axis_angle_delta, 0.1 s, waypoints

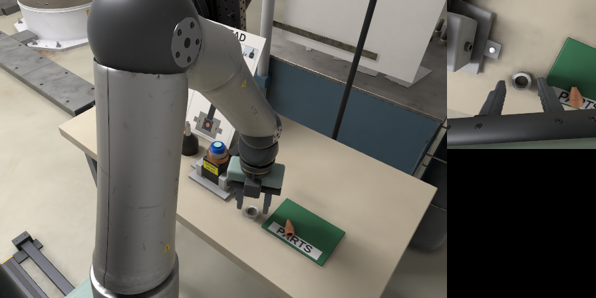R 388 56 30, 0 0 -100, 44 -90 0, 47. Camera -49 -219 674, 57 47 -68, 64 -77 0

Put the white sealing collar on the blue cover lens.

position: -0.1 0.0 -0.8; rotation: -0.34 0.00 0.94 0.4
